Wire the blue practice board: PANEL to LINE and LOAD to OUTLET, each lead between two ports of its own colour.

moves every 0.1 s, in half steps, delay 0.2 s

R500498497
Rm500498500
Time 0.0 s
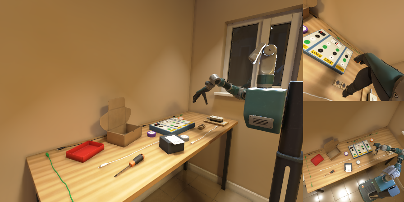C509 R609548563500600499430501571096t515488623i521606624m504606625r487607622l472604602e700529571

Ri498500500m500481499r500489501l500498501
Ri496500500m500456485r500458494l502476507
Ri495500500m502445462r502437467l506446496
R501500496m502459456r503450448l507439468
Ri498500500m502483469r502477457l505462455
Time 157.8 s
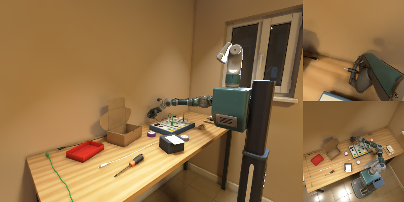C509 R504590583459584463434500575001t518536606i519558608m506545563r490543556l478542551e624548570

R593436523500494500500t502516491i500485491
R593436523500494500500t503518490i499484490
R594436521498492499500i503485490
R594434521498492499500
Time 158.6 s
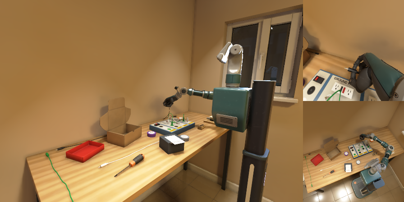C509 R542565593462583460428500569000t518537606i520558607m506545563r490543556l478542551e659537574

R592432517501490498500
R590432517502490497500
R590430517504490495500e544474485
R588428516505490494500e538472486
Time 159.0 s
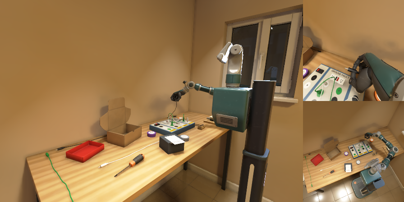C509 R561552598465584459424500565000t518537606i520558607m506545563r490543556l478542551e672532571

R588426513506490495500t503513492i502487492
R586426512508490493500
R584426511512488491500t502513493i502488493
R583424510513488490500t501510495i502491495
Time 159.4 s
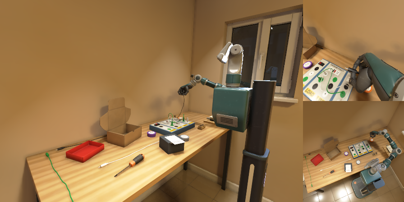C509 R579538602470586460420500560000t518537606i518558607m506545563r490543556l478542551e680527568

R582422507516486489500t501512494i502489494
R582420504520486487500t502514492i503487492
R580420500524484485500t502515491i503486491
R575422494528484483500t503517490i504484490
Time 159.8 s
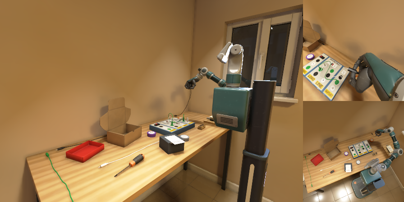C509 R597523605478591465415500553000t518536606i518558607m506545563r490543556l478542551e683523566

R560432487529482484500
R542446481530480483500
R516472472532480484500t502517490
R494496465532480487500t502515491i503486491
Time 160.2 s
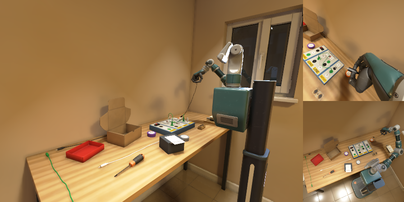C509 R612508605491598481410500543000t519537606i518558607m506545563r490543556l478542551e682518566

R471522456534480488500t502514492i503487492e524506488
R450542450533482490500t501510495i502490495m500500499
R432560447532482491500t501507496i501493496
R424572448529482492500
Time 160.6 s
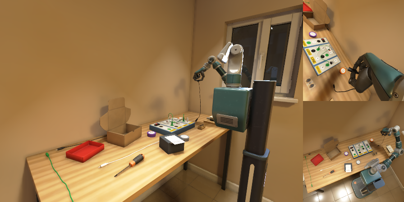C509 R613506600501600503405500530000t518537606i518558607m506545563r490543556l478542551e684517565

R423578452528484493500
R425578453525486496500t501510495i502491495m500500501
R426578455524486498500t501511494i502490494
R426580455524484498500t502513493i503488493
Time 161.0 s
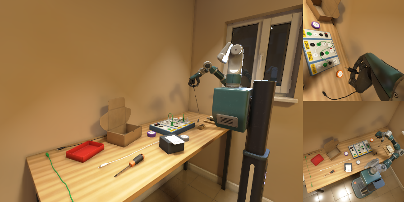C509 R599520591506597525402501519001t518536606i518558607m506545562r490543556l478542551e685520565

R427584457527484498500t501509496i501492496
R428584459527486498500t501507497i499493496
R433586459527486500500t502508496i497493495
R436590462530484500500i500493496e468524513
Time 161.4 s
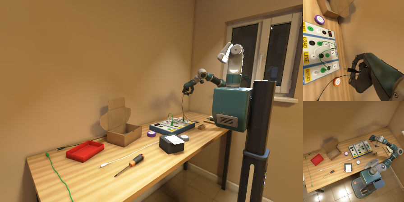C509 R584537584504591542400501508000t518536606i524557607m506545563r490543556l478542551e681524567

R445592466532482501500i501492496
R452590471534482501500t501511495i501490495
R462596477536482502500t501512493i502489494
R472600481535484504500t501508496i501493496
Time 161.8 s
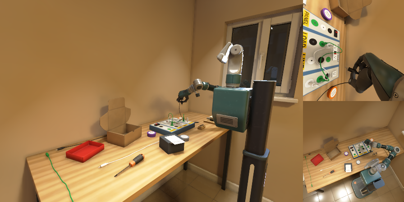C509 R571554577499580559400501498001t519536606i518558607m506545563r490543556l478542551e674529570

R485598486526488505500i502492496
R496590495518492503500i501493496
R501576498
R503558500
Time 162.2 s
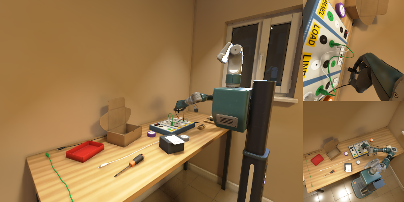C509 R565574574491566575401500487001t518536606i518558607m506545563r490543556l478542551e670539571

R501532498
hold
hold
R500498497
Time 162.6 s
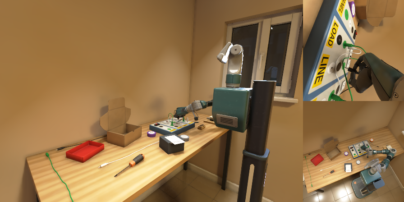C509 R565586574489563577401500486001t518536606i518558607m506545563r490543556l478542551e671544569

hold
R498502499507500500500e502498501
R498506499519500504500e498508499
R498512496528500506500
R498514496530500507500
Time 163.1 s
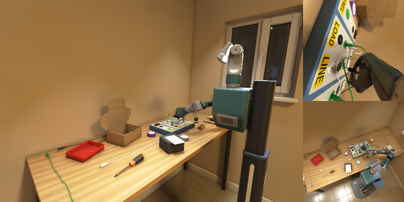C509 R565587575489560579401500486001t518536606i518558607m506545563r490543556l478542551e671544569

R500514497525500506500
R500514497519500504500
R501514496
R500514497
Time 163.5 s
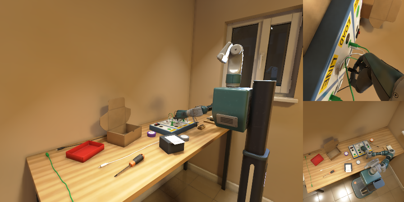C509 R564589575486545588401498485001t518536606i518558607m506545563r490543556l478542551e670549569

R500512497
R500514497
R500510497
R500506497t501509496i502491496
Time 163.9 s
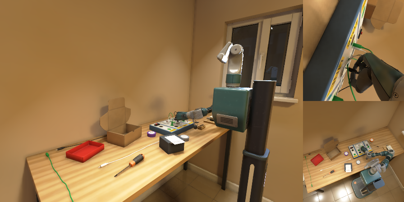C509 R564592575486542590401498485001t518536606i518558607m506545563r490543556l478542551e669552568

Rt501510495i502490495
Rt502512494i503488494
Rt502514492i502486492
Rt502515491i501484490
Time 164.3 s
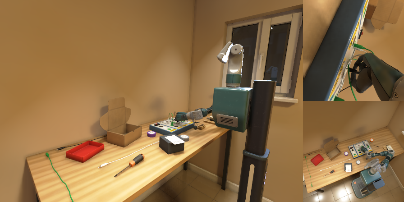C509 R564592575486542590401498485000t517536606i519558607m506545563r490543556l478542551e669552568

Rt502517490i497483488
hold
Rt503513493i502487492
Rt502508496i501491495m500500499r499500499
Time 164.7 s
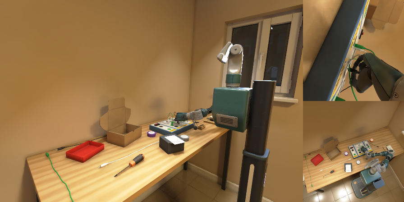C509 R564593575486542590401498485000t516537605i519558608m506545563r490543556l478542551e669552568

hold
Rt503512494i503488493m500499500r499500500
R500500497497500500500t504518489i504482488m500500501r500500501
R502504497496500499500
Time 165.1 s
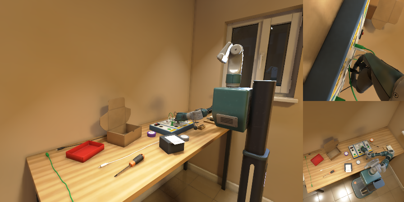C509 R564593575486542590401498485000t517537606i519558608m506545562r489543555l478542551e669552568

R505510494494500498500t503519488i500481487
R505512494494500498500t503515491i502485490m500500499r500501499
R502514494494500498500t503514492i503486491
R504516495t504516490i503483489r500500499
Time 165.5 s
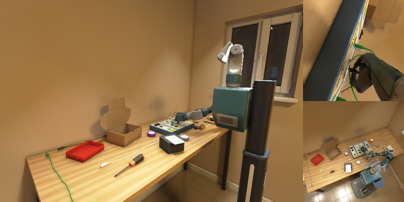C509 R565594575486545588401498485000t516537605i519558608m506545563r490543556l478542551e669552568

Rt505519489i504481488
R504514498498500499500t506521486i505479485m500500501
Rt506523484i505477483
Rt507524483i506476482
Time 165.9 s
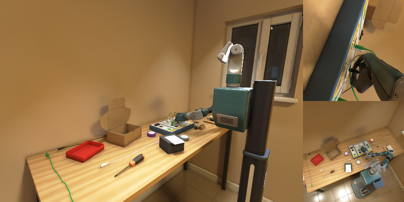C509 R565594574486546588401497485000t515537605i519558608m506545562r490543555l478542551e670552568

hold
hold
R505514496
R505516496
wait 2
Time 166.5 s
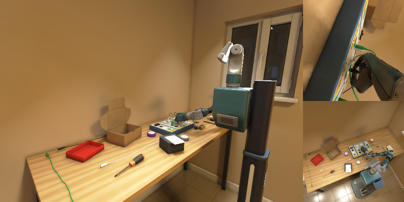C509 R565595574485546587401497485000t515538605i518559608m506545563r490543555l478542551e670552568

hold
R504512495
R504514495
hold
hold
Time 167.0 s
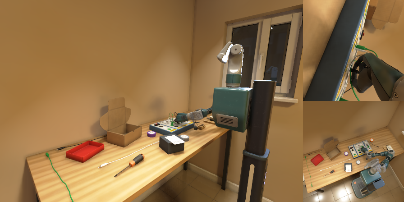C509 R565596574486546587401497485000t515538605i518559608m506545563r490543555l478542551e670552567

R502506497
R501500498
R501496498
R501492498
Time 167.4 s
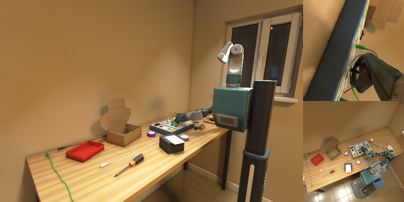C509 R565596574486547587401497485000t515538605i518558608m506545563r490543555l478542551e670552567

R502496497
R502498497t504520487i505480486m500500499
R501500496t504522486i505478485
Rt505524483i506476482
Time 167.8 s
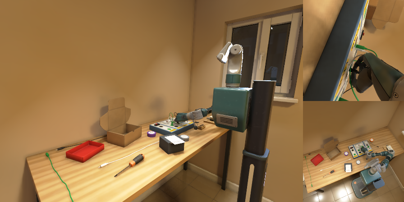C509 R565595574486547587401498485000t517538606i518558608m506545563r490543555l478542551e670552568

Rt505525482i506475481
Rt504523484i505477483
Ri505477484
Rt504520487i505479486m500500501r500500501l500500501
Rt503510493i503488492m500499505r500500503l500500503
